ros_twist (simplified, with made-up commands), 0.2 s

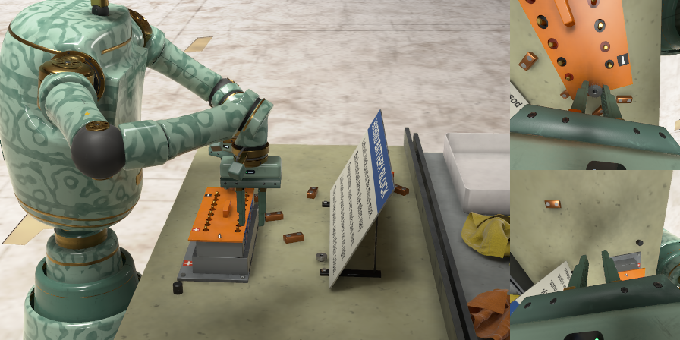R 460 -336 213, 0 1 -100, -100 -4 0, 26. L 370 68 106, -1 -1 -100, -86 51 0, 24. Base. Camera 616 -1701 875, -10 92 -38, 99 10 -2

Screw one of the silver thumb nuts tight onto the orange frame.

right_twist: {linear: {x: 0.000, y: 0.000, z: 0.000}, angular: {x: 0.00, y: 0.00, z: 0.00}}
right_gripper: {position: 0.026}
left_twist: {linear: {x: 0.002, y: 0.004, z: 0.000}, angular: {x: 0.02, y: 0.02, z: 0.37}}
left_gripper: {position: 0.039}
cmd_vel: {linear: {x: 0.000, y: 0.000}, angular: {z: 0.00}}
